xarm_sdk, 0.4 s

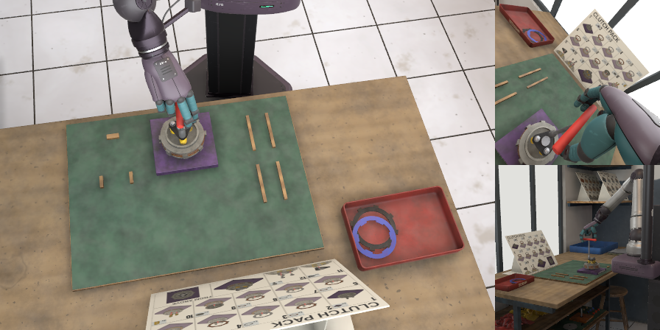R 498 -107 1049, -1 0 -100, 86 50 -1, 68, tips 15 5 125, 24 88 125, 6 88 125, -10 40 66, -21 39 59. Base. Camera 1056 -9 1949, -42 4 -90, 0 100 4
arm.set_servo_cartesian([497.9, -106.7, 1048.6, -179.5, -0.2, 120.1])
arm.set_gripper_position(601)
arm.move_thumb(15.0, 5.3, 124.5)
arm.move_index(23.6, 88.2, 125.4)
arm.move_middle(6.5, 88.2, 125.1)
arm.move_ring(-9.8, 39.9, 65.7)
arm.move_little(-21.2, 38.9, 59.2)
base.move(0.0, 0.0, 0.0)

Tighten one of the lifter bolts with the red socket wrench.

arm.set_servo_cartesian([500.0, -105.9, 1049.1, -179.9, 0.1, 83.2])
arm.set_gripper_position(607)
arm.move_thumb(15.1, 4.8, 124.4)
arm.move_index(23.3, 88.3, 125.4)
arm.move_middle(6.4, 88.2, 125.2)
arm.move_ring(-9.8, 40.0, 66.2)
arm.move_little(-20.9, 38.9, 59.7)
base.move(0.0, 0.1, 0.0)
